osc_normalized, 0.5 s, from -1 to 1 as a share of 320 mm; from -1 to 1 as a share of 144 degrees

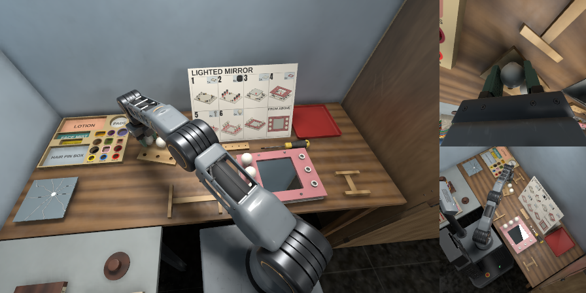R 561 383 826, -1 0 -100, 68 -74 -1, 40. Base. Head -7 53. Camera 14 157 1454, 60 -8 -80, -13 -99 0

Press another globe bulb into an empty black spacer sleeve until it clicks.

[-0.036, -0.133, 0.229, 0.000, 0.000, 0.000, 0.29, 0.000, 0.000, 0.000, 0.000, 0.000]
